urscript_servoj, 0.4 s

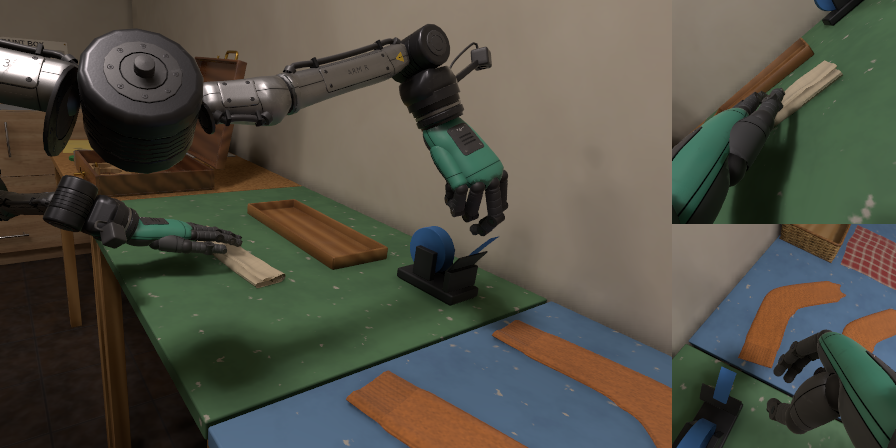R joints 83 21 -36 41 18 -89 96, 736 -354 947, 32 25 -91, 7 -97 -24, 26, tips 15 26 124, 24 67 125, 6 67 125, -10 40 66, -22 39 60. L joints 28 15 -64 109 -30 -83 69, 459 -23 764, 34 4 -94, -94 -8 -35, 29, tips 55 -104 74, 27 -143 96, 4 -153 102, -18 -145 97, -40 -123 85. Torso joints 217. Base. Camera 229 -752 1120, 55 77 -31, 82 -56 8
servoj([1.4422, 0.3700, -0.6273, 0.7141, 0.3172, -1.5511, 1.6825]) # right
rq_move(186) # right
set_thumb([0.015, 0.026, 0.124]) # right
set_index([0.024, 0.067, 0.125]) # right
set_middle([0.006, 0.067, 0.125]) # right
set_ring([-0.010, 0.040, 0.066]) # right
set_little([-0.022, 0.039, 0.060]) # right
servoj([0.4836, 0.2693, -1.1117, 1.9091, -0.5231, -1.4568, 1.2127]) # left
rq_move(177) # left
set_thumb([0.055, -0.104, 0.074]) # left
set_index([0.027, -0.143, 0.096]) # left
set_middle([0.004, -0.153, 0.102]) # left
set_ring([-0.018, -0.145, 0.097]) # left
set_little([-0.040, -0.123, 0.085]) # left
set_torso([0.217])
set_base([0.000, 0.000, 0.0000])

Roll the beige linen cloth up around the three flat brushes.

servoj([1.4415, 0.3705, -0.6270, 0.7151, 0.3175, -1.5513, 1.6824]) # right
rq_move(185) # right
set_middle([0.007, 0.067, 0.125]) # right
set_little([-0.021, 0.039, 0.060]) # right
servoj([0.4704, 0.2599, -1.1206, 1.8505, -0.5487, -1.4181, 1.2491]) # left
rq_move(176) # left
set_thumb([0.055, -0.104, 0.075]) # left
set_middle([0.005, -0.153, 0.103]) # left
set_ring([-0.018, -0.144, 0.097]) # left
set_base([0.000, 0.000, 0.0001])
